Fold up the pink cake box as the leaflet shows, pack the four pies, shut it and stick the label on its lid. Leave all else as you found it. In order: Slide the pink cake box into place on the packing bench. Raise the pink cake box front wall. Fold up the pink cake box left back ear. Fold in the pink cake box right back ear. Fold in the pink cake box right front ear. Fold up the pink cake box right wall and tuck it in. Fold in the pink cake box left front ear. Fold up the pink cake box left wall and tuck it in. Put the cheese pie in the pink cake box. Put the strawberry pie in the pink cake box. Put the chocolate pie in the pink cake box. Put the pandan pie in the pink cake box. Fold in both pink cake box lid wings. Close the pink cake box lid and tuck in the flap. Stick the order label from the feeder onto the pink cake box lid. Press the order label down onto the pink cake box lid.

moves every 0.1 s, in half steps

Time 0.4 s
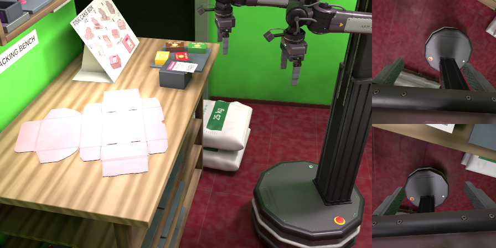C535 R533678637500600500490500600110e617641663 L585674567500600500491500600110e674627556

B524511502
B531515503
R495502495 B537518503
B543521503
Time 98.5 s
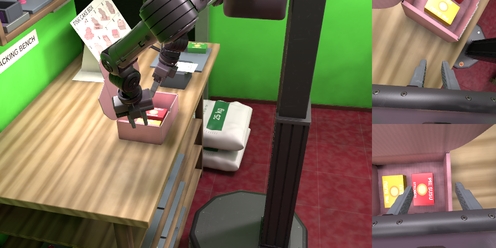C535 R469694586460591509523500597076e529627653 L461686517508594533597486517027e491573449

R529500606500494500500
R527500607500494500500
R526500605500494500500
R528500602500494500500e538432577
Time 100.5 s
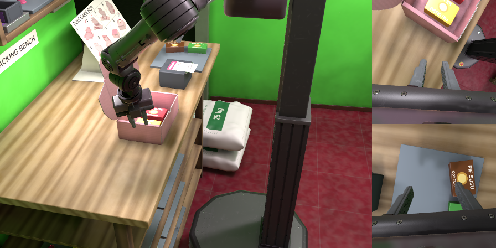C535 R489695703459591499498500600076e569576694 L461686518508594533597486517027e491573449

R511522600500494500500
R510534588500494500500
R506524550
R504506516
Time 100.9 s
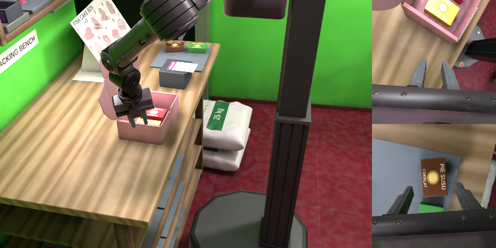C535 R490700719459591497494501600076e564581694 L461686518508594533597486517027e491573449

hold
hold
hold
hold
R501498498
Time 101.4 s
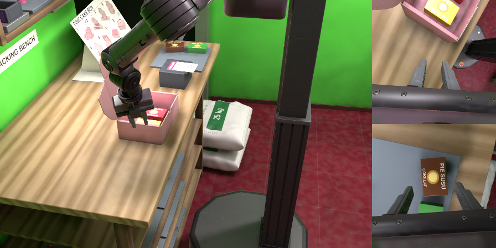C535 R491700719459591497495501600076e564581694 L461686518508594533597486517027e491573449

hold
R501498498
hold
hold
R493516498e477514500
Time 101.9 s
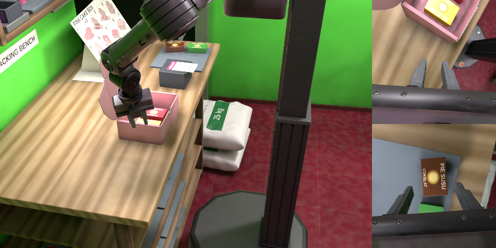C535 R491701719459591497495501600076e565581694 L461686518508594533597486517027e491573449

R483536498
R475540500
R479540499
R481540497502502500500
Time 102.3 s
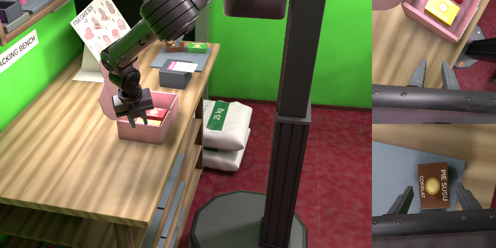C535 R485710719460591497495501600076e557588692 L461686518508594533597486517027e491573449

R483536496
R491520498
R498504500
hold
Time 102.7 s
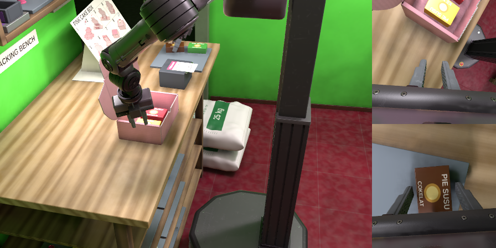C535 R483714718460592498496500600076e553593690 L461686518508594533597486517027e492573449

R501498498500500502478
hold
R501498498500500500500
hold
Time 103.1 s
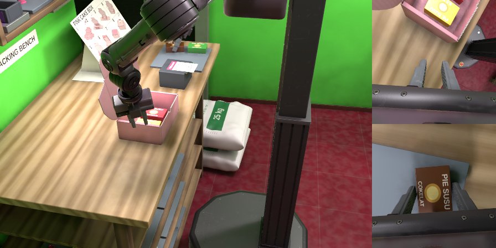C535 R483714718459591498495500600058e553593690 L461686518508594533597486517027e492573449

R502498500
hold
R504490499
R501452498
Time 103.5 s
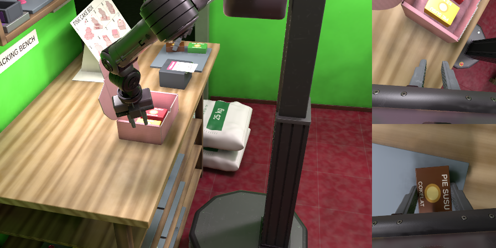C535 R484713718460591498495500600056e554593691 L461686518508594533597486517027e492573449

R500412494
R499404471
R496422443500502500500
R493456415500504500500
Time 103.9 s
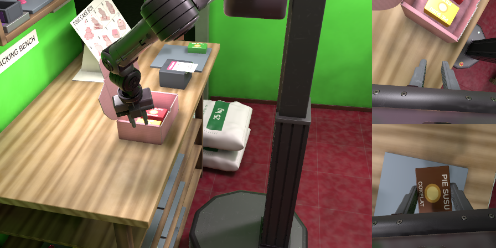C535 R483695710459591499497500600056e563580694 L461686518508594533597486517027e492573449

R489484398500506500500
R489498391498506500500
R487500392498504500500
R489500391500504500500
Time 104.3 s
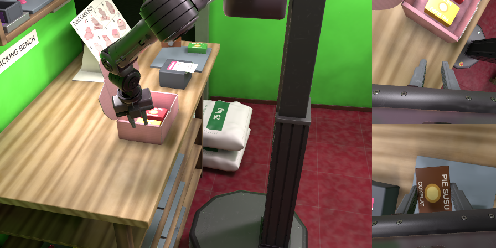C535 R480694686459591500501500600056e564579694 L461686518508594533597486517027e491573449

R491498391500506500500
R493498390500506500500e475518498
R493498390500506500500
R489496391500506500500
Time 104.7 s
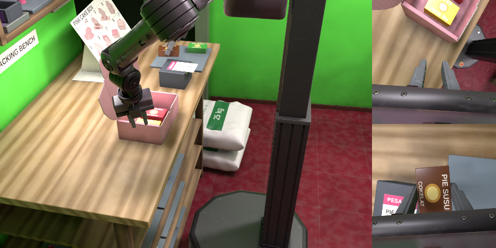C535 R478694662460591502506500600056e560584693 L461686518508594533597486517027e491573449

R493498390498504500500
R493500390498504500500
R495500392500506500500
R493498392500506500500e446552472
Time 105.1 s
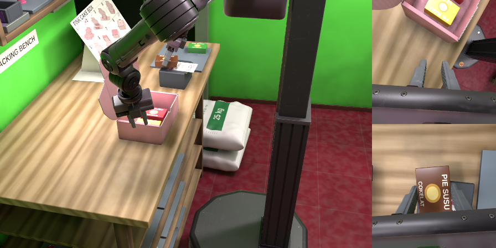C535 R476694638460591504510500599056e551594690 L461686518508594533597486517027e491573449

R493498392500506500500e442554465
R493498390500506502500e442558457
R493498390500506500500e443562446
R491498393500506500500
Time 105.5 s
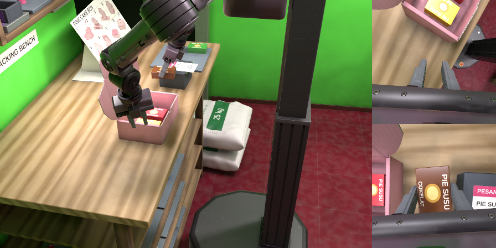C535 R474694613460591506515500599056e539606680 L461686517508594533597486517027e491573449

R488498394500506500500
R484500395500506500500
R480498396500504500500
R478498396500504500500e461550405
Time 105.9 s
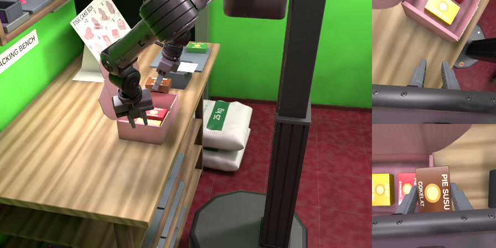C535 R470694590460592508519500598056e530621662 L461686517508594533597486517027e491573449

R476498397498506500500e460540401
R476498397498506500500e464532400
R476498397500506500500e464520400
R475498395500504502500
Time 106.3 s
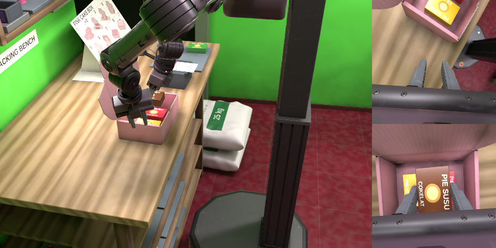C535 R464694566461592510524500597056e522629640 L461686517508594533597486517027e491573449

R477498403500504502500
R488496443
R498496484498500500500
R503498503
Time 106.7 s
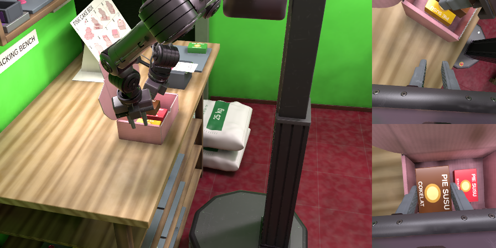C535 R461694555461591510525500597056e518628627 L461686517508594533597485517027e491573449

hold
hold
hold
R502498501
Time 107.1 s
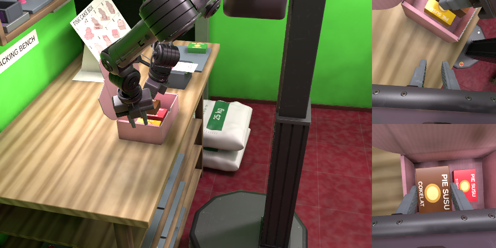C535 R461694555461591510525500597056e518628627 L461686517508594533597486517027e491573449

hold
R503500503
hold
hold
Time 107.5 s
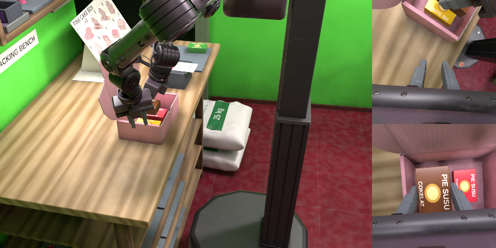C535 R461694556461591510525500597056e518628628 L461686517508594533597486517027e491573449

hold
R504542499
R504582499
R500570502
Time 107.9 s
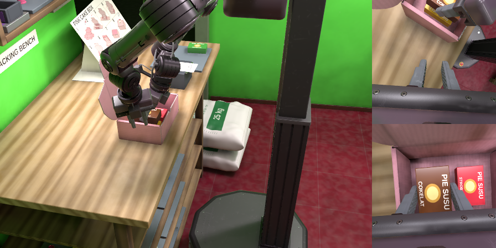C535 R461706555461591510525500597056e516627627 L461686517508594533597486517027e491573449

R500538502500500500511
R502514501
hold
hold
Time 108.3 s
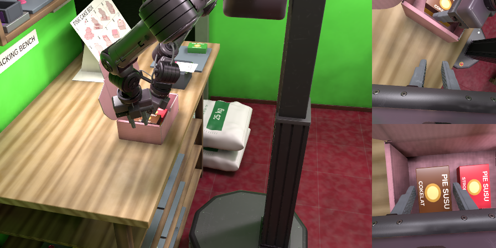C535 R461709555461591510525500597067e515626625 L461686517508594533597486517027e491573449

R503492503
R502454501e502502508
R506416509500500500509e514510515
R521428542
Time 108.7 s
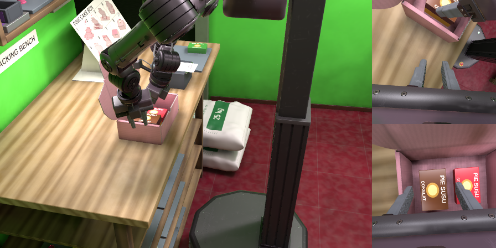C535 R462697557461591510525500597076e516627628 L461686517508594533597485517027e491573449

R539462579
R549484597500498500500
R553494602
R550500601e534478595
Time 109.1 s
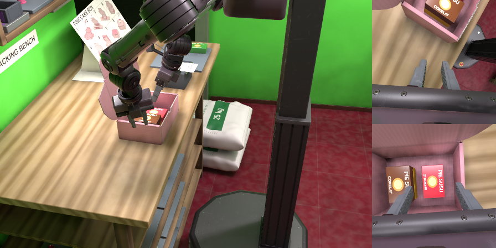C535 R472694578461592509524501597076e527629647 L461686518508594533597486517027e491573449

R550502599
R548500599502498500500
R548500599
R548500601500498500500e522422594
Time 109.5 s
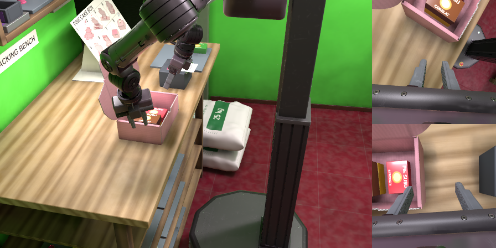C535 R482694599461591509523500597076e534619668 L461686517508594533597485517027e491573449

R548500601e522412587
R544500602
R544502602500498500500
R542500601
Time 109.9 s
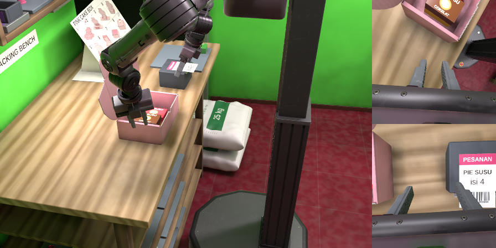C535 R492694622461592509521500598076e543599686 L461686517508594533597486517027e491573449

R540500601
R541500603500498500500
R539500604
R537500604
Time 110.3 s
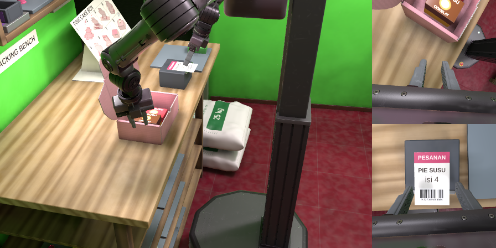C535 R500694645460592508520500598076e560584693 L461686517508594533597486517027e491573449

R535502605500498500500
R532500603
R532500603
R532500603500498500500
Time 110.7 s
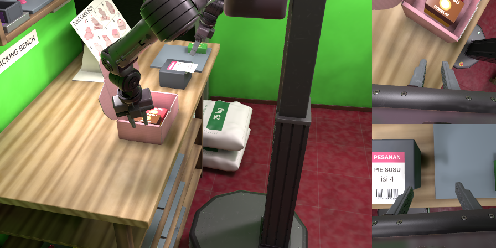C535 R507694669460592507519500598076e572572694 L461686518508594533597486517027e491573449

R531500606
R529498606
R528500604500498500500
R526502605
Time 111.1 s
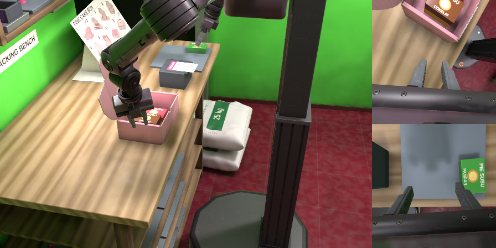C535 R513695692460592506517501598076e579566693 L461686518508594533597486517027e491573449

R526508603
R525522599
R523534589502498501500
R513524552
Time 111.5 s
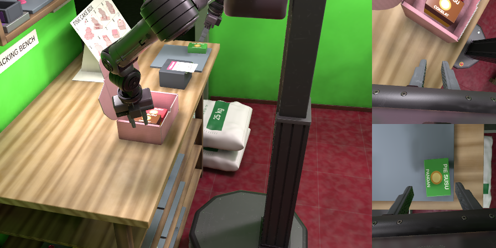C535 R518700713460591506516500599076e577568693 L461686518508594533597486517027e491573449

R506506515500500500500
hold
hold
hold
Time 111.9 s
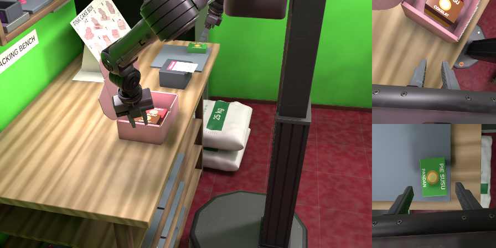C535 R518700714460591506517500599076e576569694 L461686518508594533597486517027e491573449

hold
R500500498
R499500496
hold
hold
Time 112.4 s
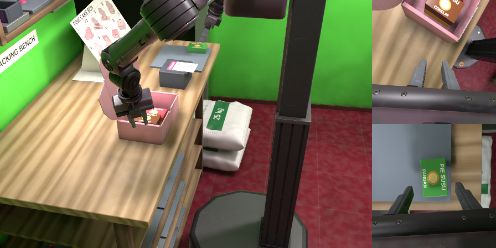C535 R517700714460591506517500599076e576569694 L461686518508594533597486517027e491573449

hold
R488524501 L501498498
R474552504
R470564505
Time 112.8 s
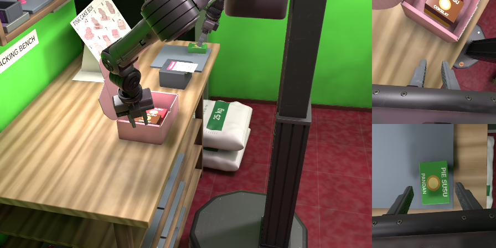C535 R513708714460591506516501599076e572574694 L461686517508594533597486517027e491573449

R472558505
R484534502502502500500
hold
hold
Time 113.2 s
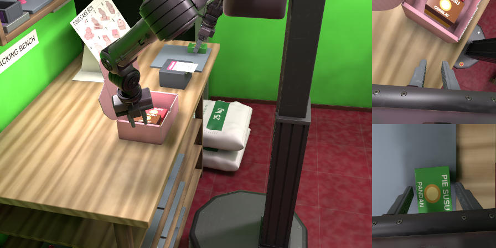C535 R510714715460591507517500598076e566581694 L461686518508594533597486517027e491573449

R503498497500500500478
hold
hold
hold
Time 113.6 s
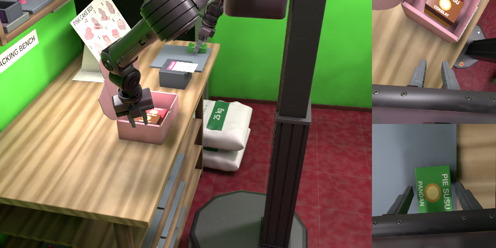C535 R510714715460591507517500598070e566582694 L461686518508594533597486517027e491573449

hold
hold
R501490498
R502452500
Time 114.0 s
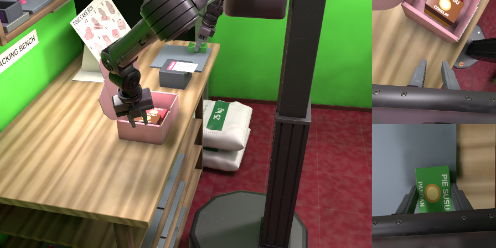C535 R510713715460592507517500598056e566581694 L461686518508594533597486517027e491573449

R499412496
R494406477
R484422453
R471454427
